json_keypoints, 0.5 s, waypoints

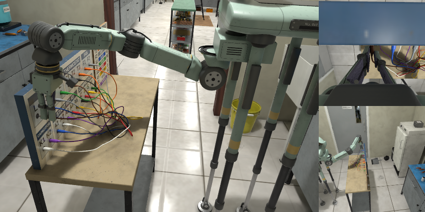R 756 373 985, 13 0 -99, 0 -100 0, 10. Base. Camera 364 1019 1410, 6 -87 -49, -99 -10 4
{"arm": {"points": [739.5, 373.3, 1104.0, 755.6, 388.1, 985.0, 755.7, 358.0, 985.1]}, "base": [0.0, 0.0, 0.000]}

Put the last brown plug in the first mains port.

{"arm": {"points": [749.1, 372.8, 1104.2, 765.5, 382.7, 985.3, 765.6, 362.4, 985.4]}}
